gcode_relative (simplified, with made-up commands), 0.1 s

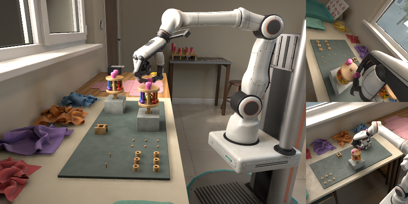R 534 -7 187, -1 1 -100, 96 29 -1, 8, tips 24 44 154, 25 86 156, 9 61 100, -14 57 89, -30 56 81. Base. Camera 745 937 410, -23 -93 -30, -97 23 1

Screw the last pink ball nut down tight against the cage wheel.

G91 G1 X0.0 Y0.0 Z0.0 A0.1 B0.1 C-6.3 S0.0
M100 (thumb) 0.0 1.0 0.1
M100 (middle) 0.0 -0.2 -0.9
M100 (ring) 0.1 0.4 -1.1
